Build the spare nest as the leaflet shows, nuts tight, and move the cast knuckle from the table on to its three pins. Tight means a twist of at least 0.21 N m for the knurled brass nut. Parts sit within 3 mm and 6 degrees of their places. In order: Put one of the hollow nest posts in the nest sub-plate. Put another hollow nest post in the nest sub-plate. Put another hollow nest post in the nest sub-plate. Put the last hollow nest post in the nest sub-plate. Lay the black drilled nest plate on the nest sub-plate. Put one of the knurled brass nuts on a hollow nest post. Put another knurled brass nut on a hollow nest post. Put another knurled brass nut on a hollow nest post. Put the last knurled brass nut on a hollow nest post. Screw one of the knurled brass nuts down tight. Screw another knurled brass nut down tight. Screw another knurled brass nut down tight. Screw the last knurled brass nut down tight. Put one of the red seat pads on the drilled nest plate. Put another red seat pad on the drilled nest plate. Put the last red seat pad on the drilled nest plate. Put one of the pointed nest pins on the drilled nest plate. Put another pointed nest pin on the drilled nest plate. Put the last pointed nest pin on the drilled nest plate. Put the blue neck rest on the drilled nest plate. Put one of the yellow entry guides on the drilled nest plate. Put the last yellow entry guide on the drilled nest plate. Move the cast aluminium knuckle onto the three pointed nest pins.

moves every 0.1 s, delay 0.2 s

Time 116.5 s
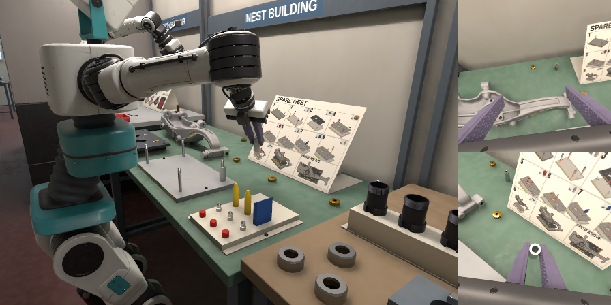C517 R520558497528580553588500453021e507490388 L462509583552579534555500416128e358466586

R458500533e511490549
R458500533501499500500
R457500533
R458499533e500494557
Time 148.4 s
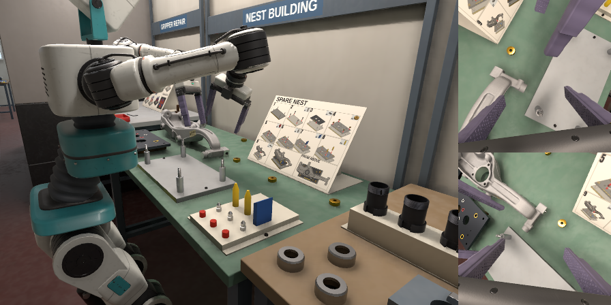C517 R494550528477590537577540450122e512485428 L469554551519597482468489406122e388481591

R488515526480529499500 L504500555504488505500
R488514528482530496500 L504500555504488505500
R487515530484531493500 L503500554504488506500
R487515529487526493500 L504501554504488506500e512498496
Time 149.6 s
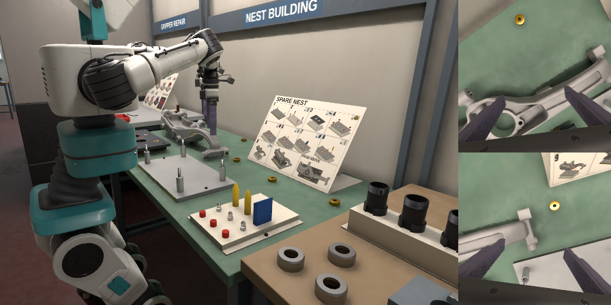C517 R484562550500600500516500401122e485483476 L473554614500600499517499401122e403485587

hold
hold
B494500496
B482500488
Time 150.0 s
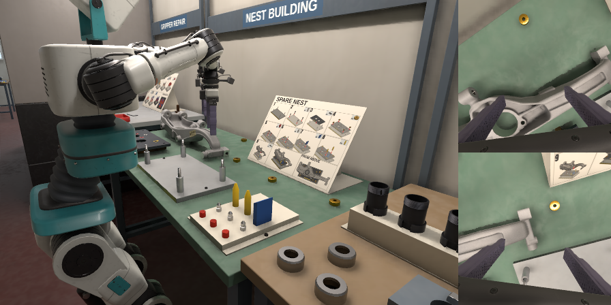C517 R484562550500600500516500401122e485483476 L473554614500600500516500401122e403485587

B468501479
R498498498 L500497498 B456501471
B446501465
L500500499 B441502462
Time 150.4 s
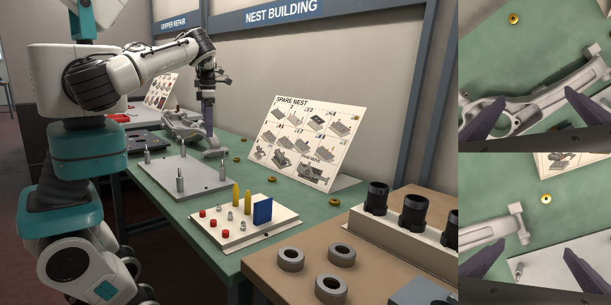C517 R479562538500600500511500401122e476483464 L472554603500600500511500401122e400485579

R500499499 B440502461
L500500500 B443502463
B450502467
B460502473
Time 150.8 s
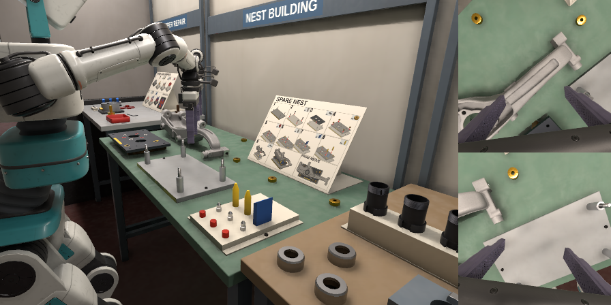C517 R465562514500600500499500400122e453483441 L465554579500600500499500400122e392485565

R501501501 B473501481
L500501502 B487500491
R501502501 B498500503
B502500517
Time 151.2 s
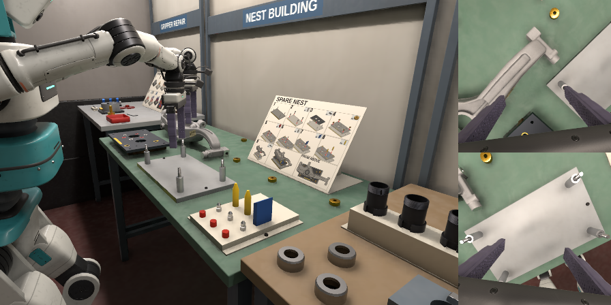C517 R456561503500600500493500400122e441483431 L461554568500600500493500400122e387485558

B501500532
R498499501 L498500501 B499500546
B499500557
L499500501500499500500 B499500565
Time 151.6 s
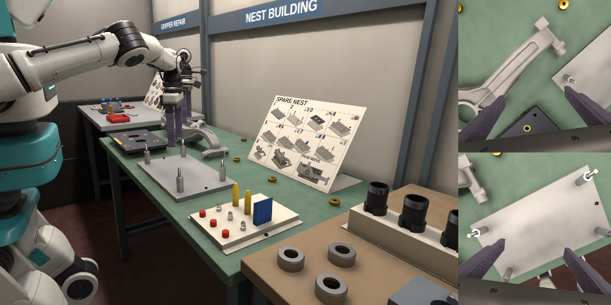C517 R451562513500600500502500400122e441483439 L449554578500600500502500400122e376485561

R500500501 L499500501 B500500570
B500500572
B500500570
B499500565
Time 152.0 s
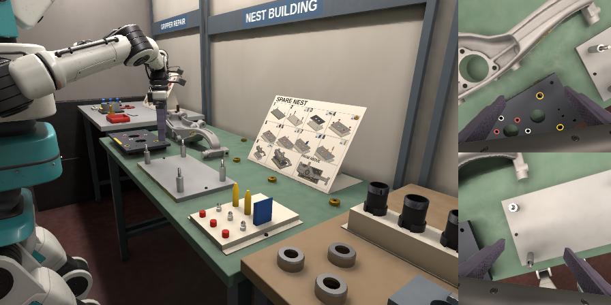C517 R433562533500600500523500403122e439483459 L418554596500600500523500403122e350485564

B500500558
B500500548
L501500500 B500500535
R501500500 L502500499 B500500520
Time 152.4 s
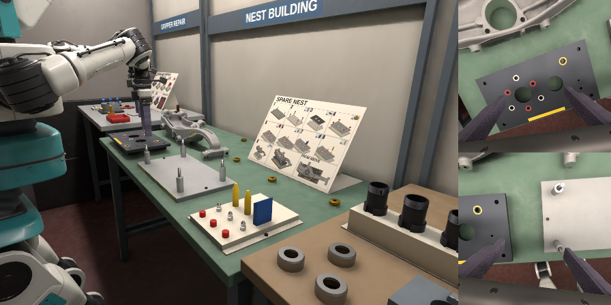C517 R415562546500600500540500408122e434483475 L388554606500600500540500409122e327485563

R501500499 L502500499 B503500509
R502500499 B514500513
L501501500 B529500527
R500502503 L500502502 B541501539
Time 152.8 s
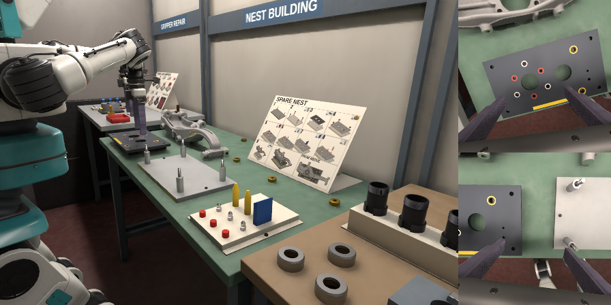C517 R411561550500600500544500410122e434483480 L382554609500600500545500411122e323485563

B544502542
L499501501 B537502535
B521501521
R500498498 L500498498
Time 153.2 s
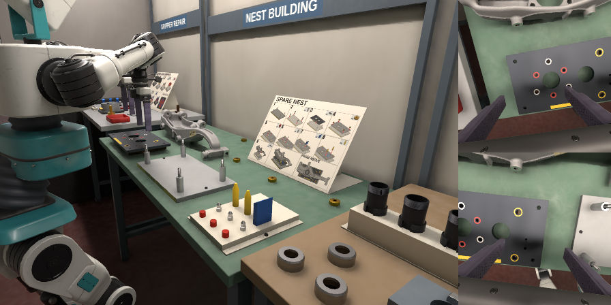C517 R408562573500600499555500416122e439483504 L372555628500600500556500417122e319485573

L501497497
hold
R501501501
hold
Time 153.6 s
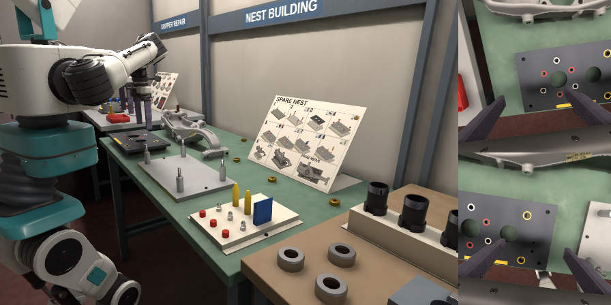C517 R408562573500600500555500417122e439483506 L372554627500600500556500417122e319485574

hold
hold
R500511500 L500511500
R500522500 L500523500
R499527500 L499528500
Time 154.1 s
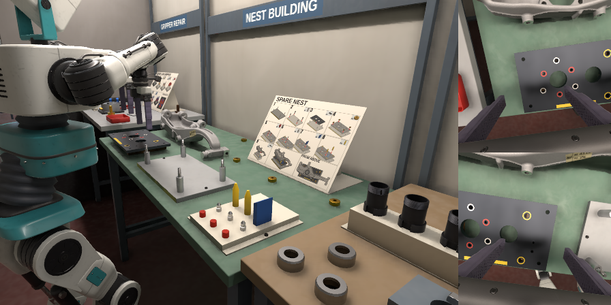C517 R408562573500600500555500417122e439484506 L372555627500600500556500417122e319486574

R499526500 L499527501
R500526499 L499528500
R500526500 L500528500
R499527500 L500528500
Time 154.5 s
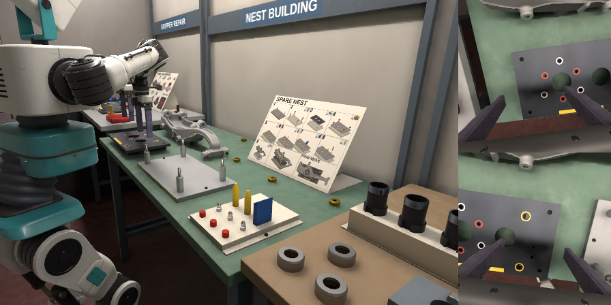C517 R408575573500600500555500417122e439489507 L371568627500600500556500417122e318491575

R500527500 L500528500
R500524500 L500527500500501500500
R500521500 L500527501
R500513500 L500526500
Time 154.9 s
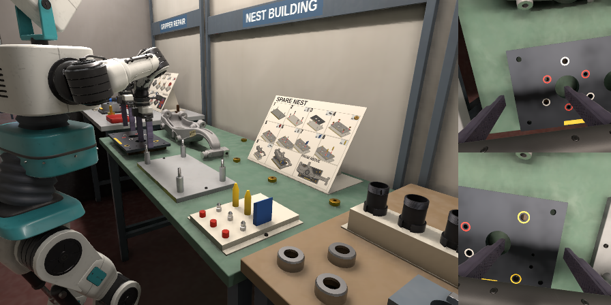C517 R408585573500600500555500417122e439496509 L371579627500600500556500417122e319497576

L500523500
L500513500
hold
hold
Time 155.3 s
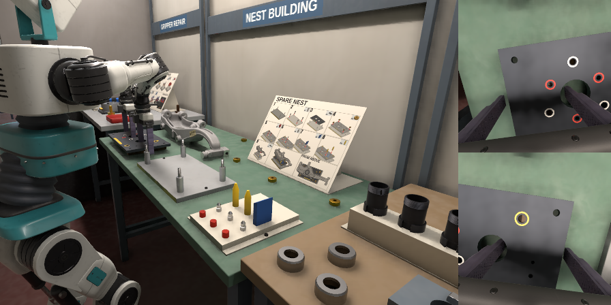C517 R407590573500600500555500417122e438498509 L371590627499600500555500417122e321502576

R500500500500500500460 L500500500500500500460
R500500500500500500460 L500500500500500500460
R500500500500500500460 L500500500500500500460
hold
R500500500500500500460
